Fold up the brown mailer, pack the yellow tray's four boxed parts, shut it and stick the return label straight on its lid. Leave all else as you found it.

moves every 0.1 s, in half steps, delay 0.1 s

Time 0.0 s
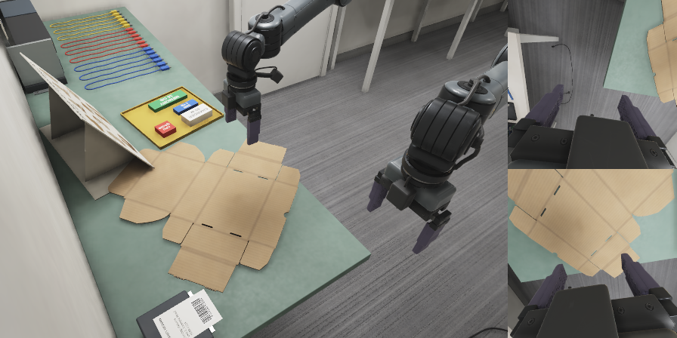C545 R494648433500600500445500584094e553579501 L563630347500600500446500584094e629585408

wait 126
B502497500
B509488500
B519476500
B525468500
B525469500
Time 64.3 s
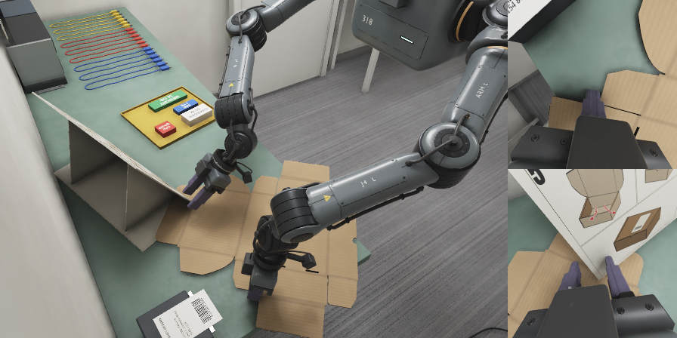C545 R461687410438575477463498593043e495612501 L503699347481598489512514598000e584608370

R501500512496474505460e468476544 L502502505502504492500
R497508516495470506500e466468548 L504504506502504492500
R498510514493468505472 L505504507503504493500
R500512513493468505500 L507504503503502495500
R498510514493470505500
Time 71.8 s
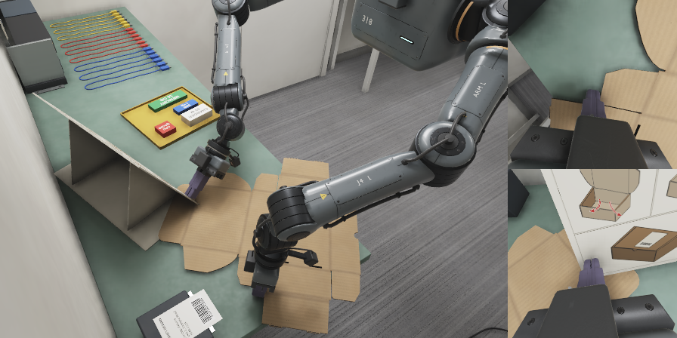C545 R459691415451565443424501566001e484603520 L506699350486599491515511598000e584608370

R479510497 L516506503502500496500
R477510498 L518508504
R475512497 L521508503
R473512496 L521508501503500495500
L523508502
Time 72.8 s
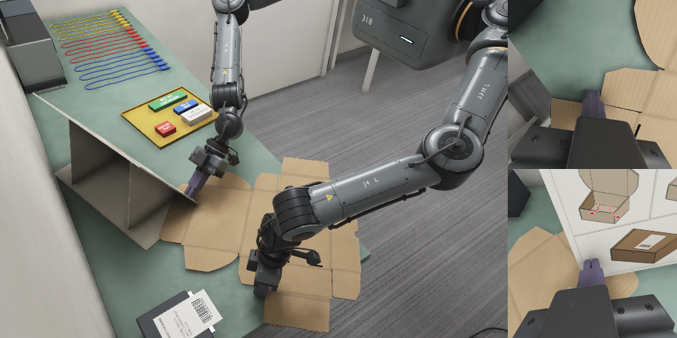C545 R459690415451565442424501565001e484602521 L507699351484598492515511598000e586609369

hold
R502500496500500500500 L499500497500500500500
hold
R504504495 L501500498
hold
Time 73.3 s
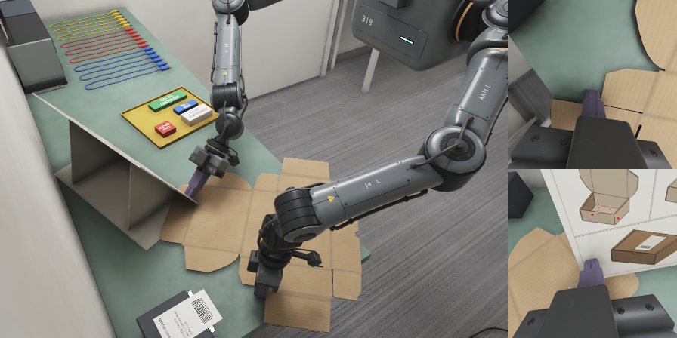C545 R459690415451564441423501564000e484603521 L507699350484598492515511598000e587609369

hold
hold
hold
R500500500
hold
hold
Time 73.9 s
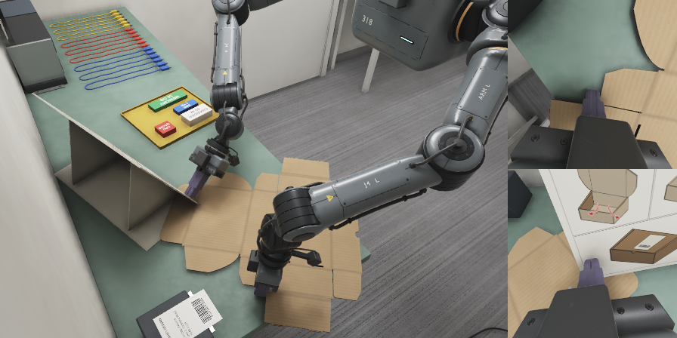C545 R459690415451565441424501564000e484603521 L507699350485598492515511598000e586609369

hold
hold
hold
hold
hold
hold
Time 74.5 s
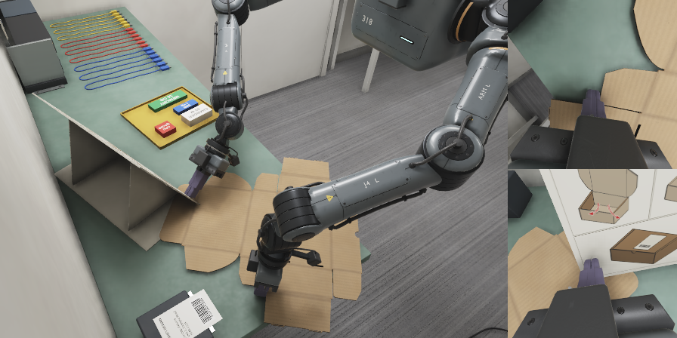C545 R459690415451565441424501564000e484603521 L507699350485598492515511598000e586609369

hold
hold
hold
hold
hold
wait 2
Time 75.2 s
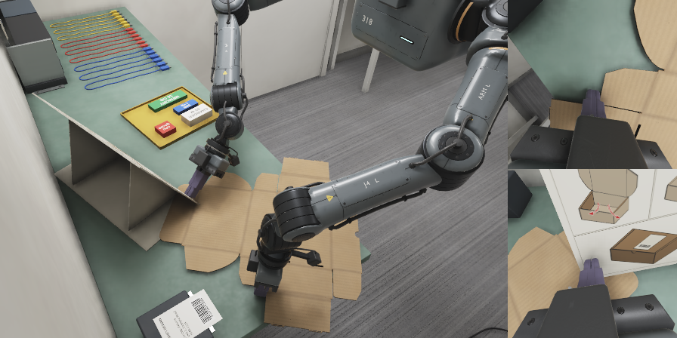C545 R459690415451565441424501564000e484603521 L507699350485598492515511598000e586609369

hold
hold
hold
hold
hold
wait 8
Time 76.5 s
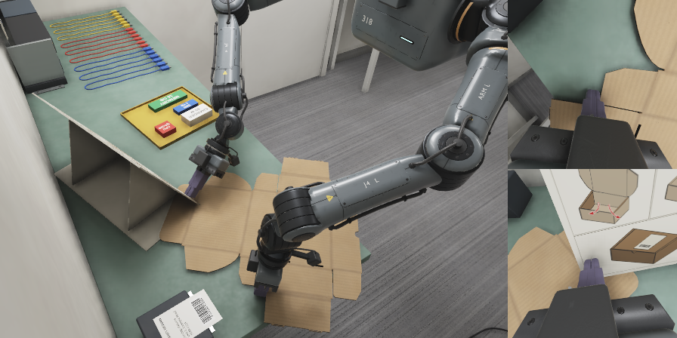C545 R459690415451565441424501564000e484603521 L507699350485598492515511598000e586609369

hold
hold
hold
hold
hold
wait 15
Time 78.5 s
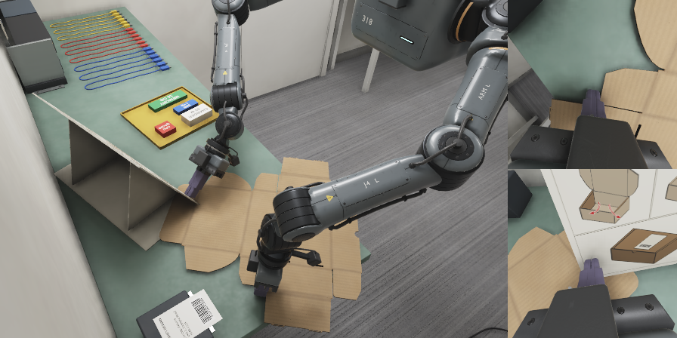C545 R459690415451565441424501564000e484603521 L507699350485598492515511598000e586609369

hold
hold
hold
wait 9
R497502501503500499500 L498498504
R496506503503502499500 L497498510500498500500
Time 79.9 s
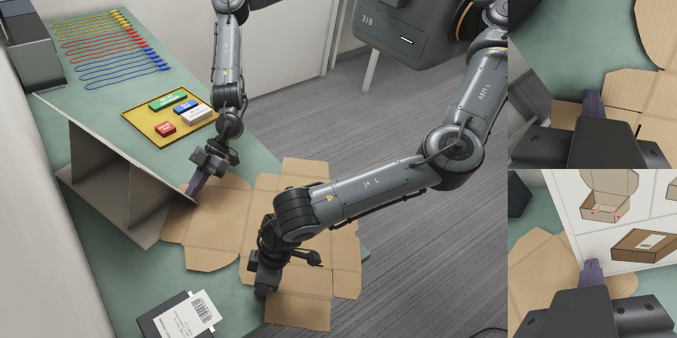C545 R459691415451565441424501564000e484603521 L507699350485598492515511598000e586609369

R495506502503502499500 L497498512
R494510504 L496498513502498501500
R493510501 L496500513502498501500
R492512498
hold
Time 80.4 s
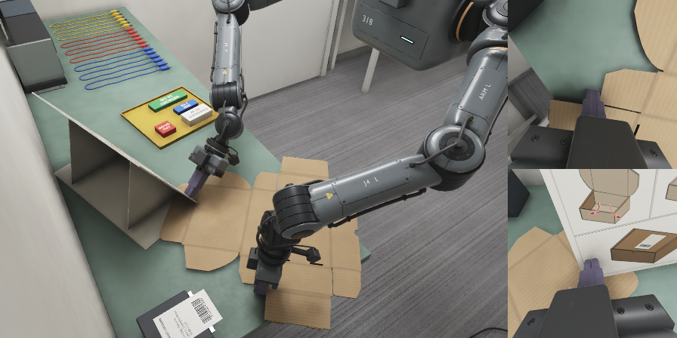C545 R459690416451565442424501565000e484603522 L507699352485598491513511598000e586609369

R490514497 L498500508
L500500509
R491516496504502500500
R491516496
L501500507
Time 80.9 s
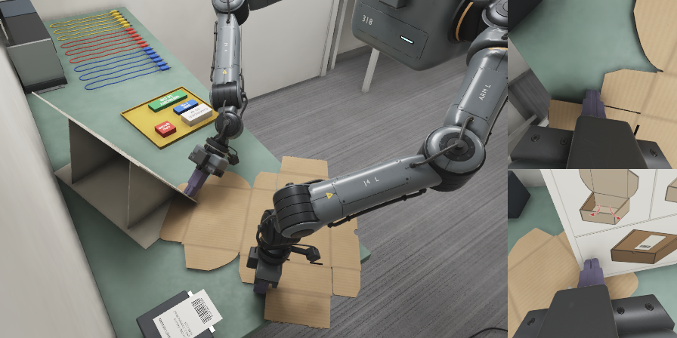C545 R459690416450565442424500565000e484603522 L506699352484598491513512598000e587609369

hold
R501500498500500500500 L498500499500500500500
hold
L500498500
hold
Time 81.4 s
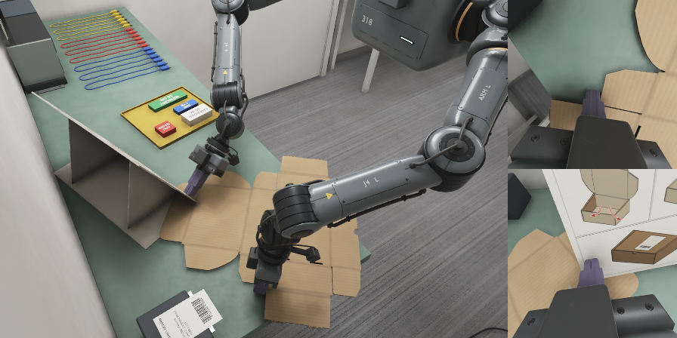C545 R459690416450564442424500565000e484603522 L506699352484598490513512598000e587609369

R498500499
hold
hold
hold
hold
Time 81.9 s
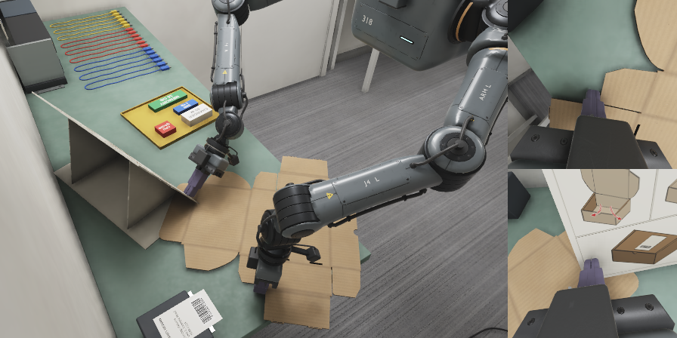C545 R459690416450564442424500565000e484603522 L507699352484598491513512598000e587609369

hold
hold
hold
hold
R500500500
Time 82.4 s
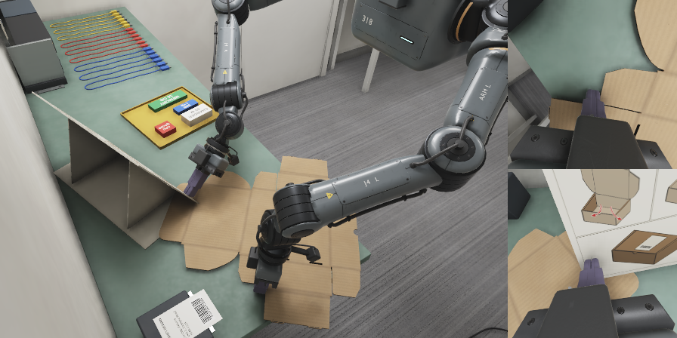C545 R458690416450564442424500565000e484603522 L507699352484598491513512598000e587609369

hold
hold
hold
hold
hold
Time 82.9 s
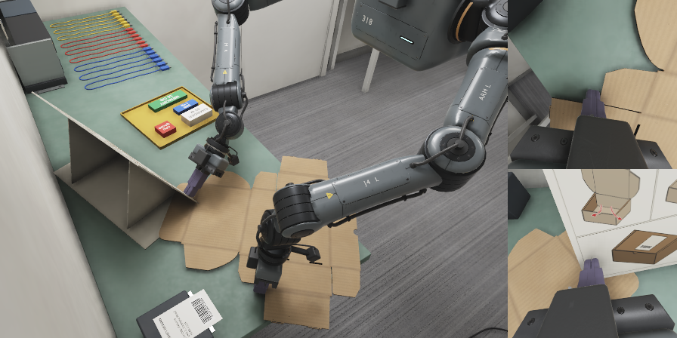C545 R458690416450564442424500565000e484603522 L507699352484598491513511598000e587609369

hold
hold
hold
hold
hold
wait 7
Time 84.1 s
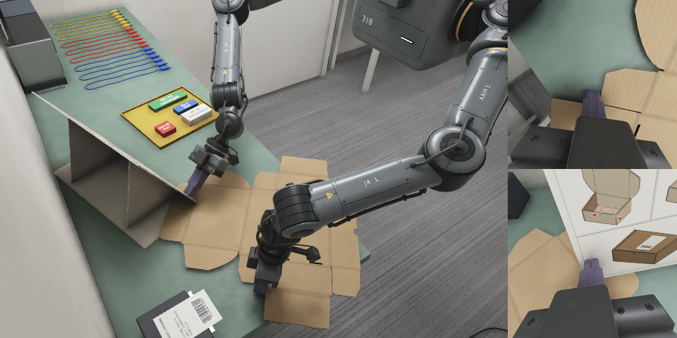C545 R459690416450564442424500565000e484603522 L506699352484598491513511598000e587609369

hold
hold
hold
hold
hold
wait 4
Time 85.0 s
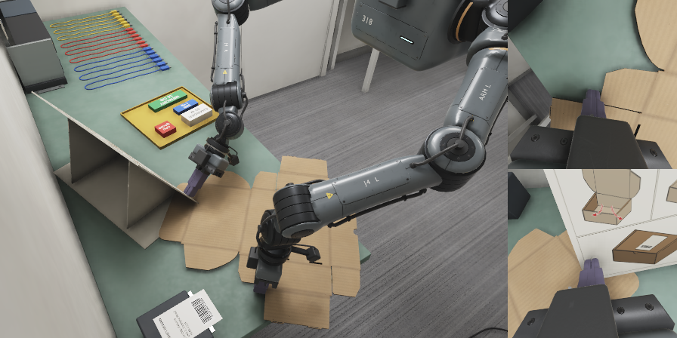C545 R459690416450564442424500565000e484603522 L506699352484598491513511598000e587609369

hold
hold
hold
hold
hold
hold
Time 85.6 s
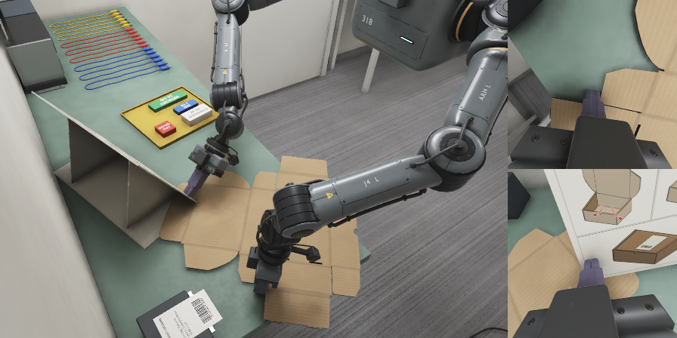C545 R459690416450564442424500565000e484603522 L506699352484598491513511598000e587609369

hold
hold
hold
hold
hold
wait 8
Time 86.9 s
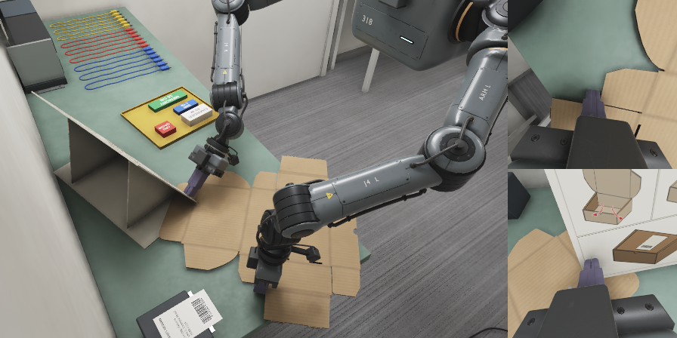C545 R459690416450564442424500565000e484603522 L507699352484598491513511598000e587609369

hold
hold
hold
hold
hold
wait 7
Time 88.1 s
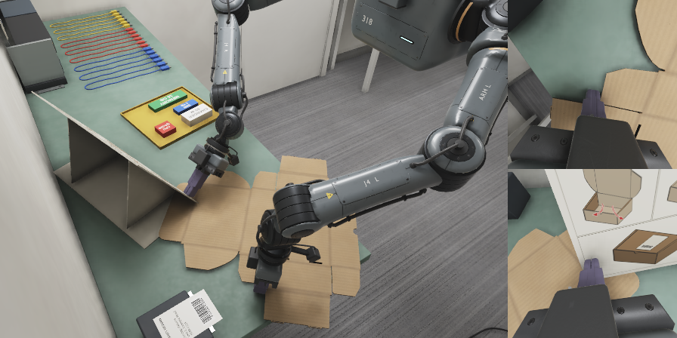C545 R459690416450564442424500565000e484603522 L506699352484598491513511598000e587609369

hold
hold
hold
hold
hold
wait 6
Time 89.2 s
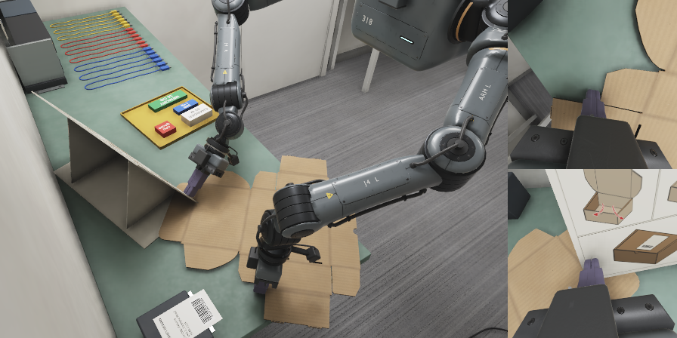C545 R459690416450564442424500565000e484603522 L506699352484598491513511598000e587609369

hold
hold
hold
hold
hold
hold
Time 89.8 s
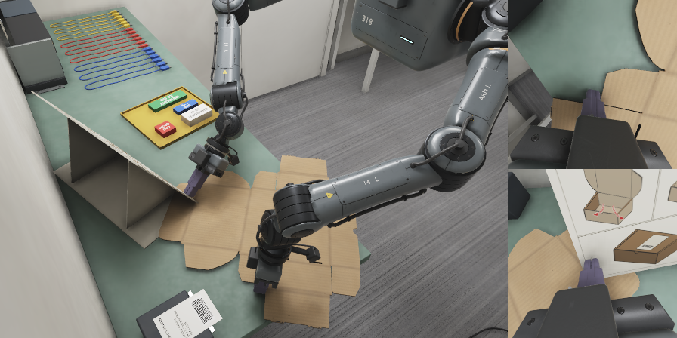C545 R459690416450564442424500565000e484603522 L506699352484598491513511598000e587609369

hold
hold
hold
hold
hold
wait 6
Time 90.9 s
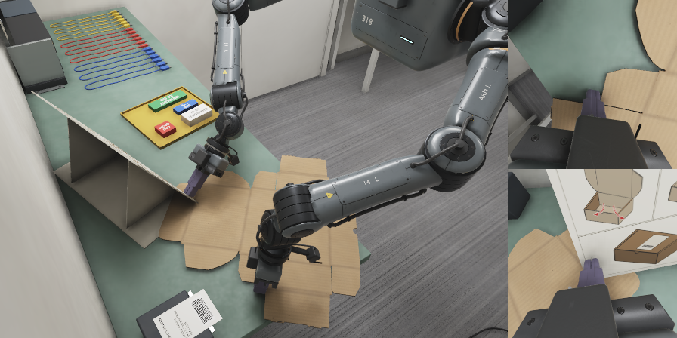C545 R459690416450564442424500565000e484603522 L506699352484598491513511598000e587609369

hold
hold
hold
hold
hold
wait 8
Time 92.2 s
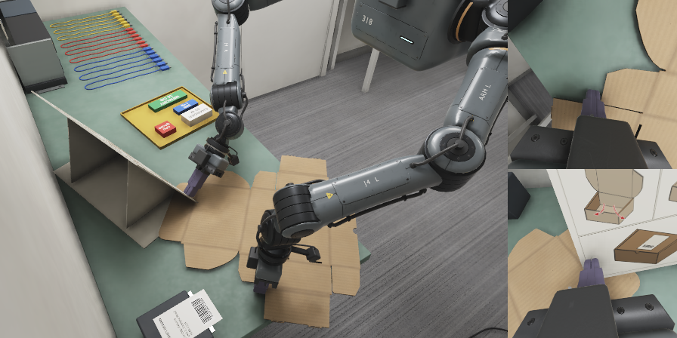C545 R459690416450564442424500565000e484603522 L506699352484598491513511598000e587609369

hold
hold
hold
hold
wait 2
R493504510503500499500 L501502503501500498500
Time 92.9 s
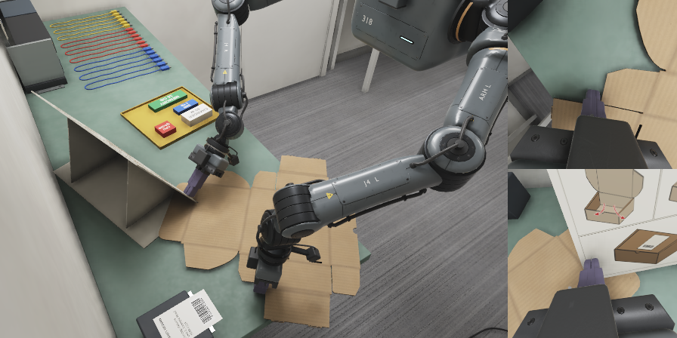C545 R458690416450564442424500565000e484603522 L506699352484598491513511598000e587609369

R488506516504500497500 L504504506
R488504512 L504506506502498496500
R495504502 L505506504
L506504505
L508504506
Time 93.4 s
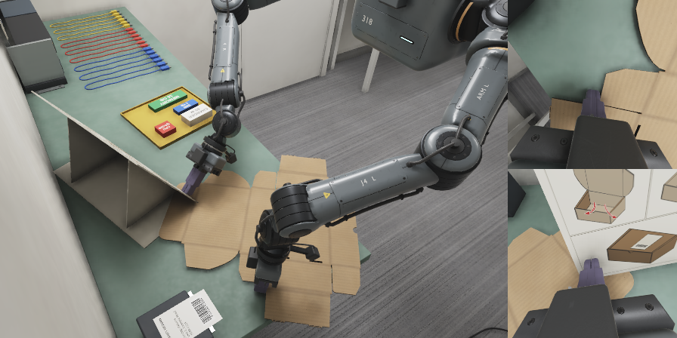C545 R457691418451566443424500565000e484603524 L507699353486599491512511599000e586609369

L509504504
L511504505
L511504505
L511504505
L511504505
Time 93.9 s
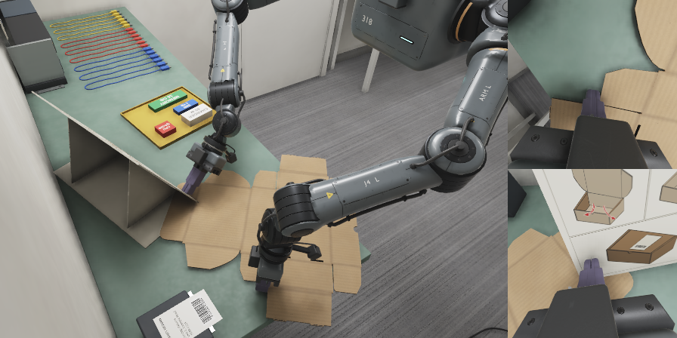C545 R457690418451566442424500565000e483603524 L508699353486599491512511599000e588610368

L513504506
L513504506
L513504506
L513504506
L514504507
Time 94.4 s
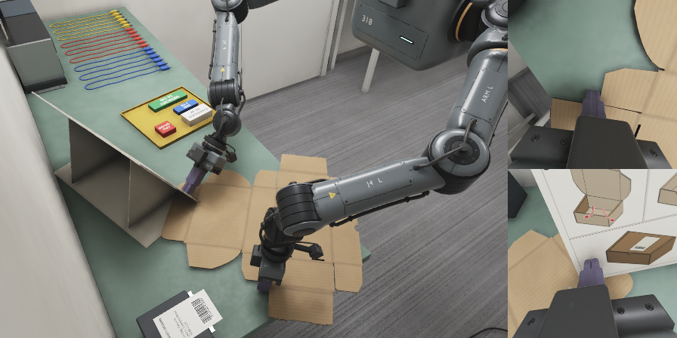C545 R457690418451565442424500565000e483602524 L509699354485598491512511599000e589610368

hold
hold
hold
hold
hold
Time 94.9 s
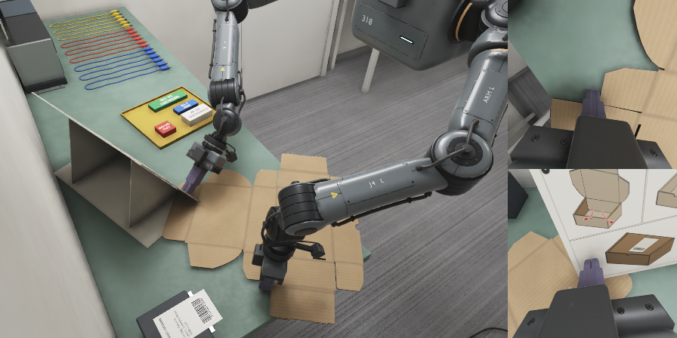C545 R457689418451565442424501565000e483602524 L510699354485599491512511599000e590610367

hold
hold
hold
hold
hold
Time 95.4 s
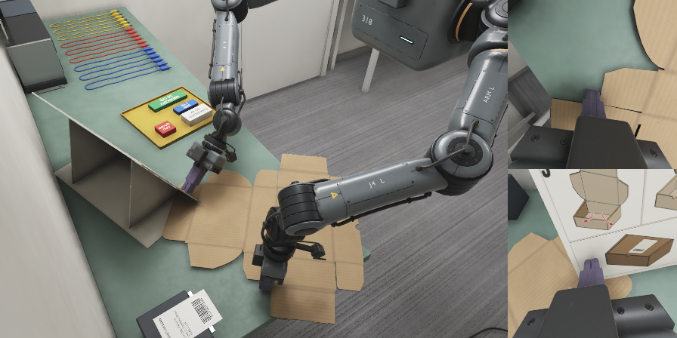C545 R457689418451564441424501565000e483602524 L510699354486599491512511599000e590610367

hold
hold
hold
R496518498505500498500
hold
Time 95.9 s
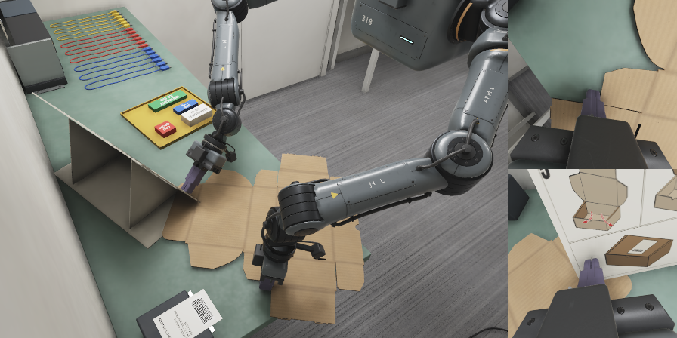C545 R457689418451564442424501565000e483602524 L510699354486599491512511599000e590610367

hold
hold
hold
hold
hold
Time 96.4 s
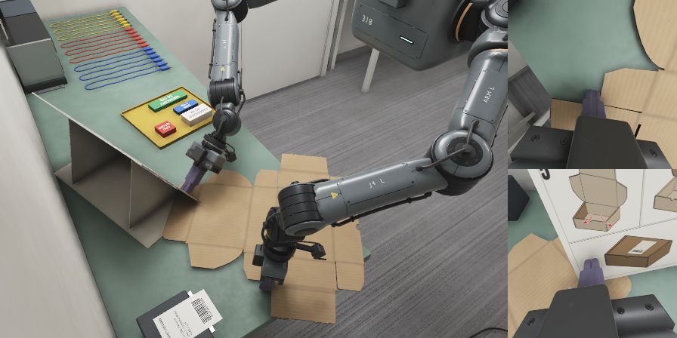C545 R457689418450564441424501565000e483602524 L510699354486599491512511599000e590610367

hold
hold
hold
hold
hold
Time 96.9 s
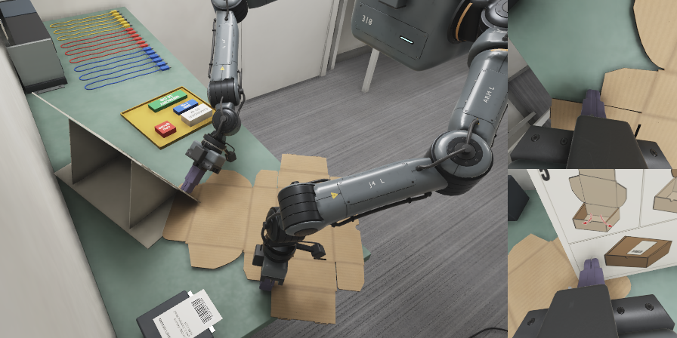C545 R456688418450564442424501565000e483602524 L510699354486599491512511599000e590610367

hold
R500522500
hold
hold
hold
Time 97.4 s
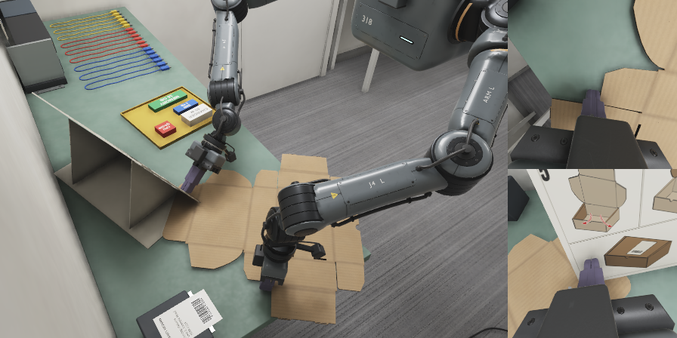C545 R456688418450564442424501565000e483602524 L510699354486599491512511599000e590610367

hold
hold
hold
hold
R501498498500500500500 L502500501500500500500
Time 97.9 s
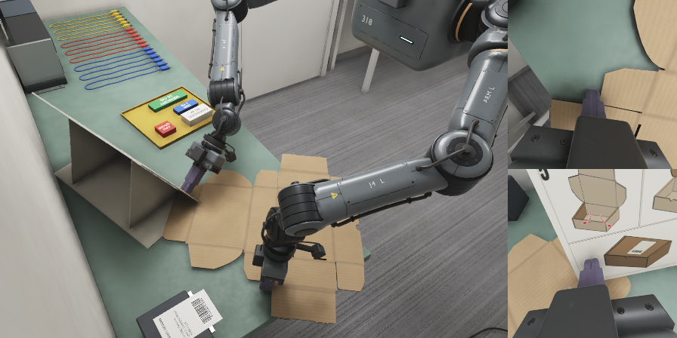C545 R457689418450564442424501565000e483602524 L510699354486599491512511599000e590610367

hold
hold
hold
hold
L500502500
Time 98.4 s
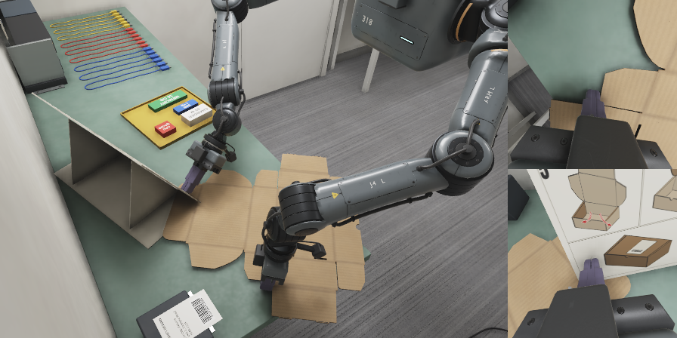C545 R457689418450564442424500565000e483602524 L510699354486599491512511599000e590610367

hold
hold
hold
hold
hold
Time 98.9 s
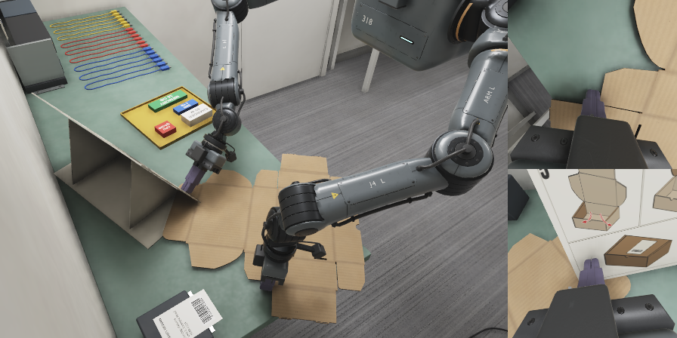C545 R457689418450564442424500565000e483602524 L510699354486599491512511599000e590610367

hold
hold
hold
hold
hold
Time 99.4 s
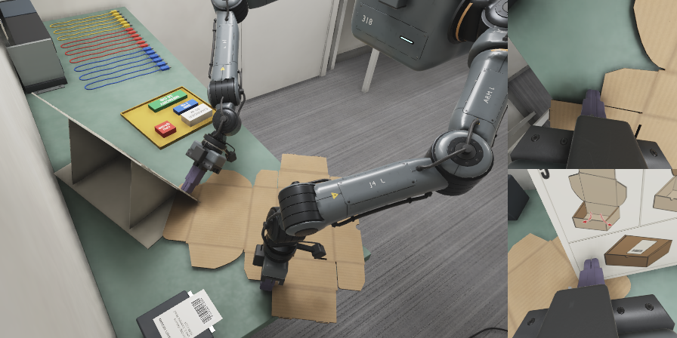C545 R457689418450564442424500565000e483602524 L510699354486599491512511599000e590610367

hold
hold
hold
hold
hold
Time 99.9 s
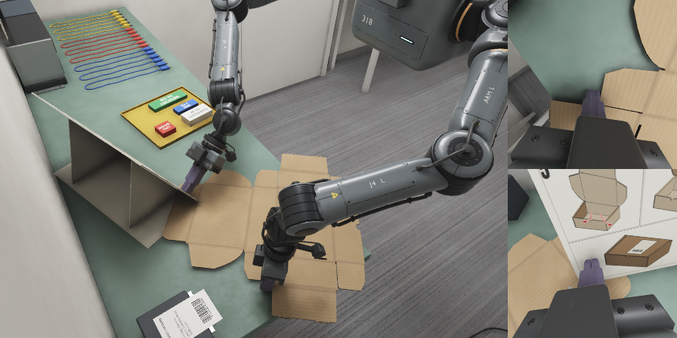C545 R457689418450564442424500565000e483602524 L510699354486599491512511599000e590610367

hold
hold
hold
hold
hold
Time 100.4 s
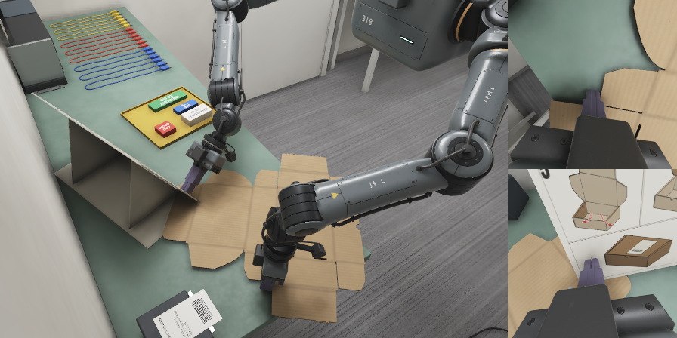C545 R457689418450564442424500565000e483602524 L510699354486599491512511599000e590610367

hold
hold
hold
hold
hold
hold
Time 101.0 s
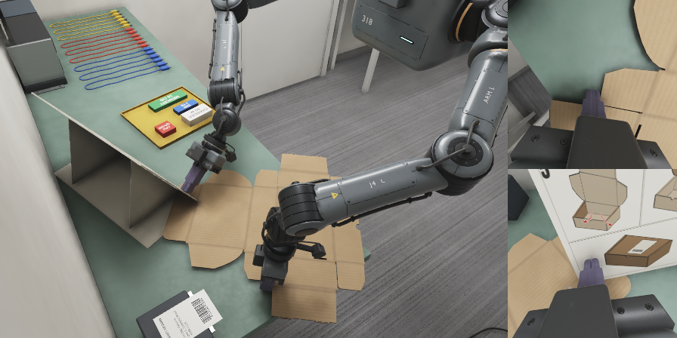C545 R457689418450564442424500565000e483602524 L510699354486599491512511599000e590610367

hold
hold
hold
hold
hold
hold
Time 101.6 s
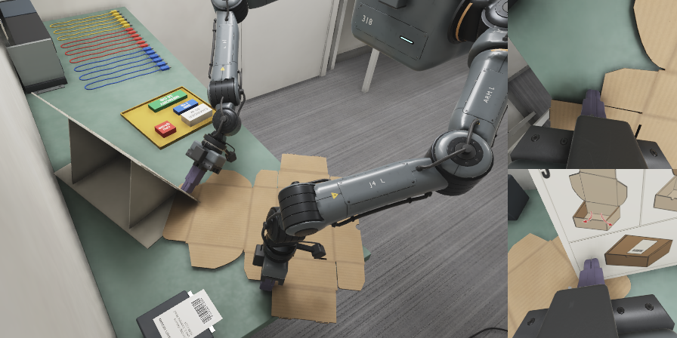C545 R457689418450564442424500565000e483602524 L510699354486599491512511599000e590610367

hold
hold
hold
hold
hold
hold
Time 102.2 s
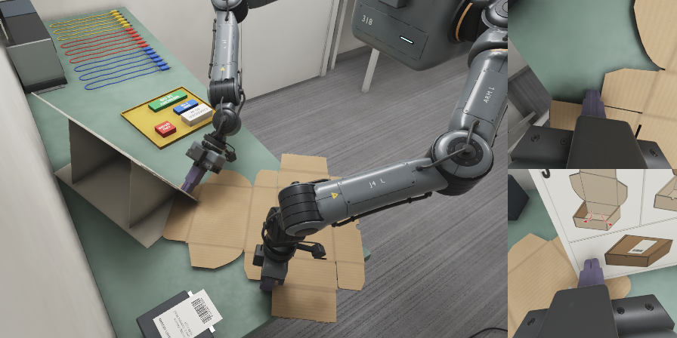C545 R457689418450564442424500565000e483602524 L510699354486599491512511599000e590610367

hold
hold
hold
hold
hold
hold
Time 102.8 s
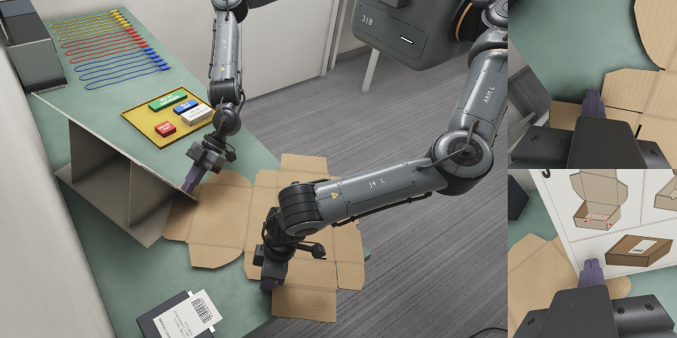C545 R457689418450564442424500565000e483602524 L510699354486599491512511599000e590610367

hold
hold
hold
hold
hold
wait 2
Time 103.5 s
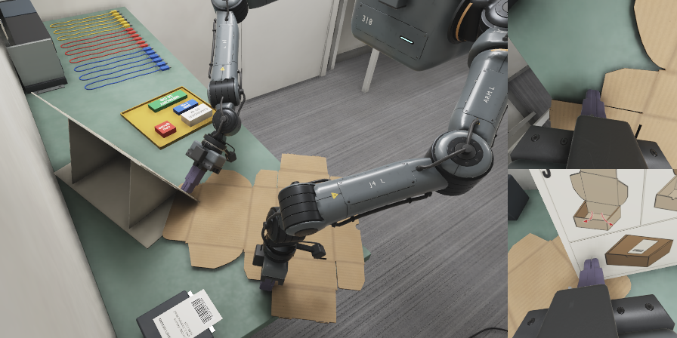C545 R457689418450564442424500565000e483602524 L510699354486599491512511599000e590610367

hold
hold
hold
hold
hold
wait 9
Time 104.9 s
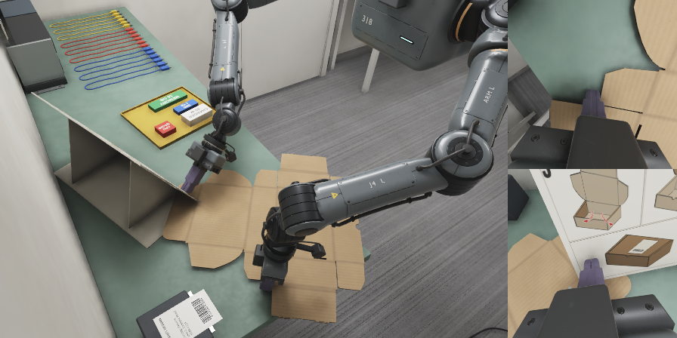C545 R457689418450564442424500565000e483602524 L510699354486599491512511599000e590610367

hold
hold
hold
hold
hold
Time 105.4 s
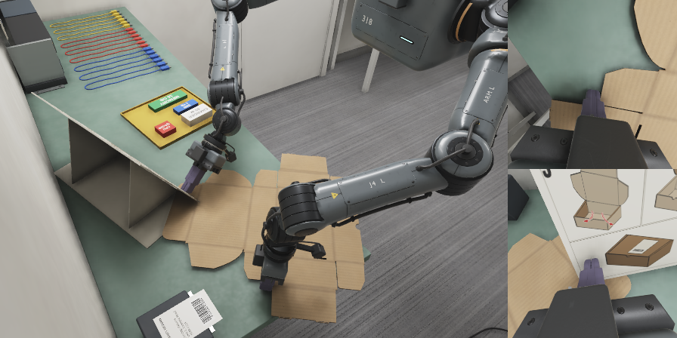C545 R457689418450564442424500565000e483602524 L510699354486599491512511599000e590610367

hold
hold
hold
hold
hold
hold
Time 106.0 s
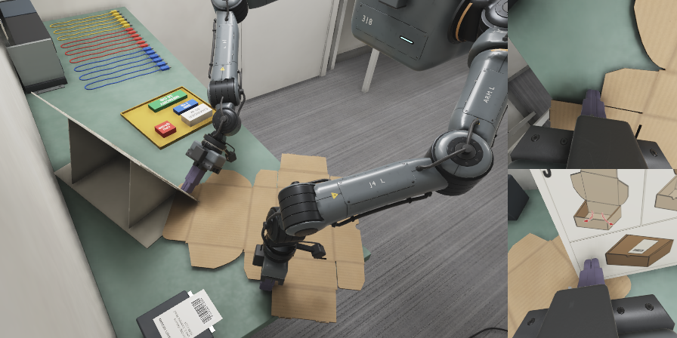C545 R457689418450564442424500565000e483602524 L510699354486599491512511599000e590610367

hold
hold
hold
hold
hold
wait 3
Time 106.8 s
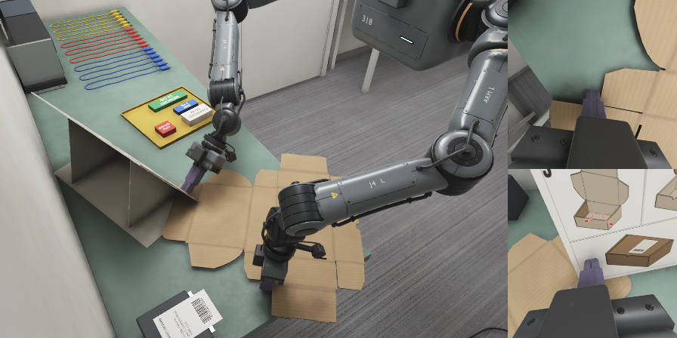C545 R457689418450564442424500565000e483602524 L510699354486599491512511599000e590610367

hold
hold
hold
hold
hold
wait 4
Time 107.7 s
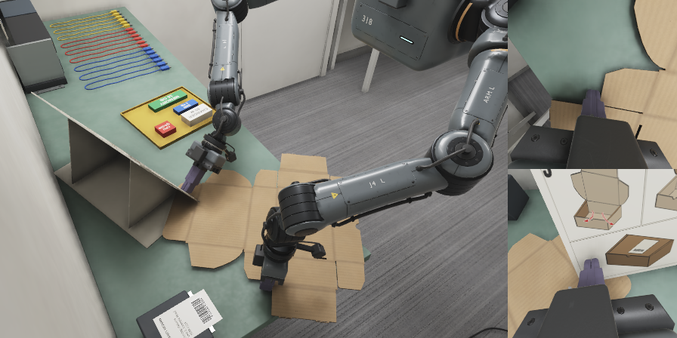C545 R457689418450564442424500565000e483602524 L510699354486599491512511599000e590610367

hold
hold
R516482517501500498500
R534466532504500495500
R545478540513502486500e491476524
R555498538523502480500
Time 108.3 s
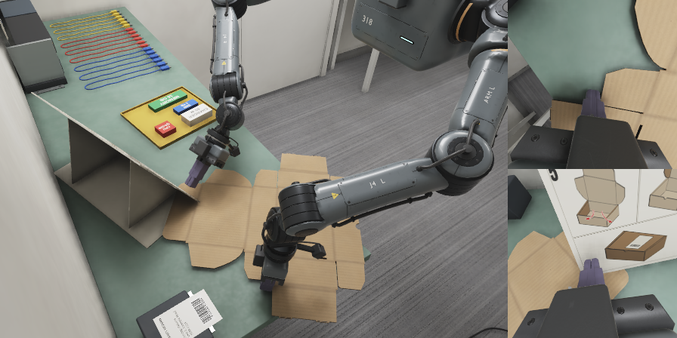C545 R461684422452567444424501565000e481599530 L510699354486599491512511599000e590610367

R559508535527502475500
R558514537528502474500
R558516537529502472500e502494472
R558516537531504473500e502490463
R558514537530504474500
